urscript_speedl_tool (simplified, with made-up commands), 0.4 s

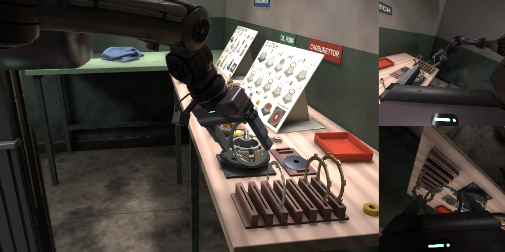R 109 282 631, 53 84 10, -66 34 67, 97. L -70 117 991, 39 7 -92, -88 -25 -39, 110. Base. Camera 388, 0 36 93, 100 1 0

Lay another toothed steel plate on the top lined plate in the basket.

right: speedl(in_tool([-0.062, 0.084, -0.011, -0.02, -0.40, -1.74]), a=5)
right: rq_move(50)
left: speedl(in_tool([0.000, 0.000, 0.000, 0.00, 0.00, 0.00]), a=5)
left: rq_move(0)
set_base([0.000, 0.000, 0.000])
